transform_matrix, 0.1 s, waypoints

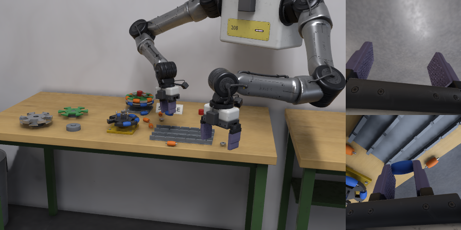R 292 -237 121, -1 11 -99, -11 99 11, 33. L 563 289 210, 0 0 -100, 0 100 0, 94. Base. Camera 1429 1018 645, -65 -70 -31, -74 67 2
right matrix: -0.994 -0.110 -0.007 0.292 -0.110 0.988 0.109 -0.237 -0.005 0.109 -0.994 0.121; gripper: 0.033
left matrix: -1.000 0.000 0.000 0.563 0.000 1.000 -0.001 0.289 0.000 -0.001 -1.000 0.210; gripper: 0.094
base: 0.000 0.000 0.000

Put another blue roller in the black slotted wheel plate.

right matrix: -0.995 -0.099 -0.009 0.335 -0.099 0.985 0.140 -0.287 -0.005 0.140 -0.990 0.138; gripper: 0.022
left matrix: -1.000 0.000 0.000 0.563 0.000 1.000 0.000 0.289 0.000 0.000 -1.000 0.211
